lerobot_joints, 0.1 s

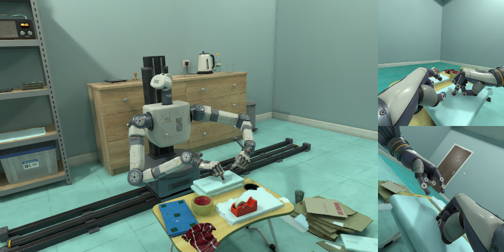R joints 29 18 -50 111 -1 -48 35, 562 57 324, 51 32 -80, 68 42 60, 0, tips 21 44 80, 17 47 124, 6 44 74, -10 40 67, -22 39 60. L joints 60 61 -81 99 -10 21 120, 557 134 361, 0 -81 -59, -81 34 -47, 12, tips 14 -43 123, 21 -93 125, 6 -45 62, -10 -43 56, -22 -42 51. Torso joints 86. Base. Camera 1568 -718 978, -83 48 -27, 51 86 -5
{"right_j1.pos": 28.5, "right_j2.pos": 18.0, "right_j3.pos": -50.2, "right_j4.pos": 111.4, "right_j5.pos": -1.2, "right_j6.pos": -47.8, "right_j7.pos": 35.3, "right_grip.pos": 0, "right_thumb_x.pos": 21.4, "right_thumb_y.pos": 44.4, "right_thumb_z.pos": 80.2, "right_index_x.pos": 17.3, "right_index_y.pos": 47.1, "right_index_z.pos": 124.3, "right_middle_x.pos": 6.0, "right_middle_y.pos": 43.6, "right_middle_z.pos": 74.3, "right_ring_x.pos": -9.9, "right_ring_y.pos": 40.2, "right_ring_z.pos": 66.5, "right_little_x.pos": -22.2, "right_little_y.pos": 38.6, "right_little_z.pos": 59.6, "left_j1.pos": 60.3, "left_j2.pos": 61.3, "left_j3.pos": -80.6, "left_j4.pos": 99.2, "left_j5.pos": -9.8, "left_j6.pos": 21.2, "left_j7.pos": 120.4, "left_grip.pos": 12, "left_thumb_x.pos": 13.5, "left_thumb_y.pos": -42.6, "left_thumb_z.pos": 123.3, "left_index_x.pos": 20.9, "left_index_y.pos": -93.3, "left_index_z.pos": 125.4, "left_middle_x.pos": 6.3, "left_middle_y.pos": -45.2, "left_middle_z.pos": 62.4, "left_ring_x.pos": -10.2, "left_ring_y.pos": -42.7, "left_ring_z.pos": 55.5, "left_little_x.pos": -21.7, "left_little_y.pos": -42.2, "left_little_z.pos": 50.7, "t1.pos": 86.4, "forward.pos": 0.0, "left.pos": 0.0, "turn_left.pos": 0.0}

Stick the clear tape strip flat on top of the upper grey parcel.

{"right_j1.pos": 27.7, "right_j2.pos": 17.9, "right_j3.pos": -50.4, "right_j4.pos": 110.4, "right_j5.pos": -2.0, "right_j6.pos": -46.5, "right_j7.pos": 35.5, "right_grip.pos": 0, "right_thumb_x.pos": 21.0, "right_thumb_y.pos": 43.9, "right_thumb_z.pos": 80.4, "right_index_x.pos": 17.1, "right_index_y.pos": 47.2, "right_index_z.pos": 124.7, "right_middle_x.pos": 6.0, "right_middle_y.pos": 43.7, "right_middle_z.pos": 74.3, "right_ring_x.pos": -9.9, "right_ring_y.pos": 40.2, "right_ring_z.pos": 66.4, "right_little_x.pos": -22.7, "right_little_y.pos": 38.8, "right_little_z.pos": 59.9, "left_j1.pos": 60.2, "left_j2.pos": 61.2, "left_j3.pos": -80.6, "left_j4.pos": 99.0, "left_j5.pos": -9.8, "left_j6.pos": 21.3, "left_j7.pos": 120.4, "left_grip.pos": 13, "left_thumb_x.pos": 13.3, "left_thumb_y.pos": -43.1, "left_thumb_z.pos": 123.2, "left_index_x.pos": 20.9, "left_index_y.pos": -93.1, "left_index_z.pos": 125.5, "left_middle_x.pos": 6.3, "left_middle_y.pos": -45.2, "left_middle_z.pos": 62.4, "left_ring_x.pos": -10.4, "left_ring_y.pos": -42.6, "left_ring_z.pos": 55.7, "left_little_x.pos": -21.8, "left_little_y.pos": -42.2, "left_little_z.pos": 51.0, "t1.pos": 86.3, "forward.pos": 0.0, "left.pos": 0.1, "turn_left.pos": 0.0}
